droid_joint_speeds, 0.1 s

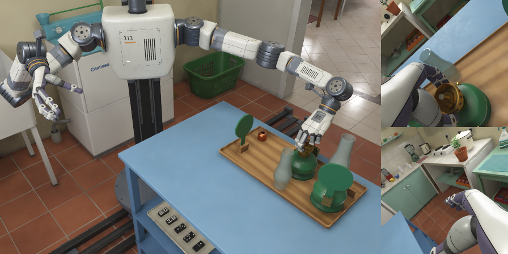R joints 43 52 -11 122 61 -72 91, 566 -225 1200, 37 80 -47, 90 -44 -4, 96, tips 15 -12 123, 21 106 124, 4 106 125, -13 107 122, -28 104 102. L joints 75 59 -68 37 114 -85 -85, 583 557 955, 0 2 -100, -50 87 1, 53, tips 15 -10 124, 24 -79 125, 6 -79 125, -10 -44 56, -22 -42 51. Torso joints 698. Base. Camera 1457 0 1729, -80 12 -59, 15 99 0

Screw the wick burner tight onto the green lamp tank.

[-0.01, 0.01, 0.01, 0.02, 0.01, 0.00, 0.01, 0.00, 0.000, 0.000, 0.000, 0.000, 0.000, 0.000, 0.000, 0.000, 0.000, 0.000, 0.000, 0.000, 0.000, 0.000, 0.000, -0.27, 0.50, 0.06, 0.96, 0.01, 0.76, 1.11, 0.37, 0.000, 0.026, 0.000, 0.000, -0.033, 0.000, 0.000, -0.033, 0.000, 0.001, 0.006, 0.011, 0.000, 0.000, 0.000, 0.000, 0.000, 0.000, 0.00]
